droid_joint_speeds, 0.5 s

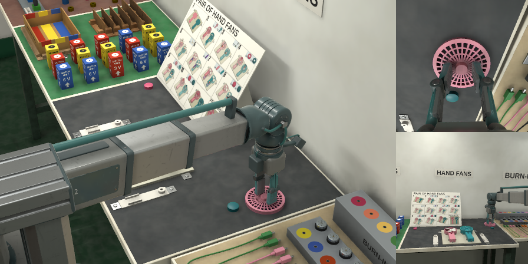R joints 76 81 132 131 0 -81 3, 219 -693 27, 0 0 -100, -98 -18 0, 33. Torso joints 659. Camera -844 -40 1084, 75 -33 -58, -41 -91 -1

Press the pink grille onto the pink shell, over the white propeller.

[0.00, 0.00, 0.000, 0.000, 0.00, 0.00, 0.00, 0.90, 0.000]
